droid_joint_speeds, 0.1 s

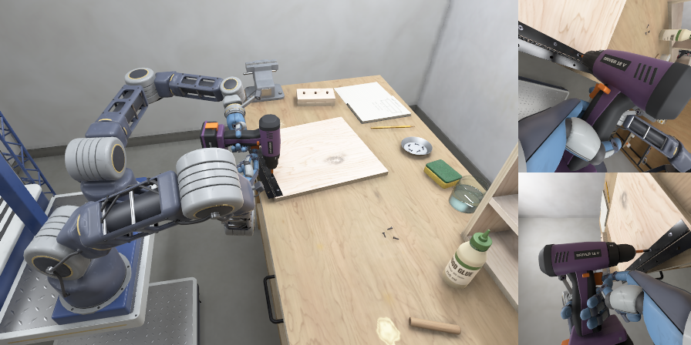R joints 14 57 32 125 105 73 -38, 588 155 161, -20 76 62, 56 61 -56, 0, tips 27 66 80, 27 90 103, 5 34 54, -9 32 49. L joints 82 87 92 110 -18 67 90, 586 162 195, -13 -94 30, -11 32 94, 22, tips 12 -22 102, 17 -63 104, 4 -49 104, -11 -55 102. Torso joints 553. Camera 559 -586 759, 7 73 -68, 99 -14 -4

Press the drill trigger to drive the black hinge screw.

[-0.01, 0.08, -0.03, -0.03, -0.03, 0.01, -0.04, 1.00, 0.000, 0.000, 0.000, -0.001, -0.009, 0.004, 0.000, 0.000, 0.000, 0.000, 0.000, 0.000, 0.00, -0.01, 0.01, 0.00, 0.01, 0.00, 0.00, 0.92, 0.000, 0.000, 0.000, 0.000, 0.000, 0.000, 0.000, 0.000, 0.000, 0.000, 0.000, 0.000, 0.000]
